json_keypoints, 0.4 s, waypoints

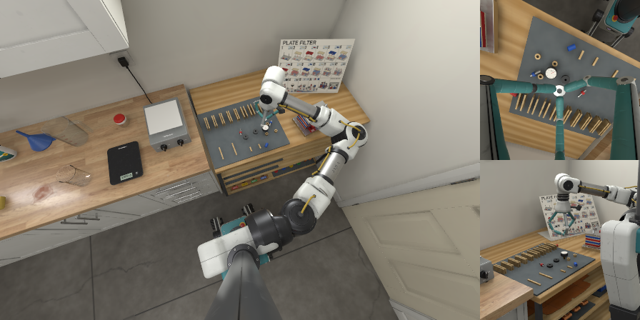R 531 -344 137, 0 1 -100, 14 99 1, 17, tips 0 -14 166, 13 7 167, -13 7 167. Base. Camera 72 -29 973, 33 -13 -93, -36 -93 0
{"arm": {"points": [531.3, -344.8, 257.5, 528.9, -361.8, 137.3, 534.1, -325.6, 137.6], "thumb": [0.0, -14.3, 165.7], "index": [13.3, 7.1, 166.8], "middle": [-12.8, 7.0, 166.9]}, "base": [0.0, 0.0, 0.000]}

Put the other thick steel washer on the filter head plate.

{"arm": {"points": [512.5, -483.9, 276.3, 506.2, -492.7, 156.3, 518.6, -474.7, 156.3], "thumb": [0.0, -10.7, 163.5], "index": [7.5, 4.4, 163.8], "middle": [-7.7, 4.6, 164.5]}}
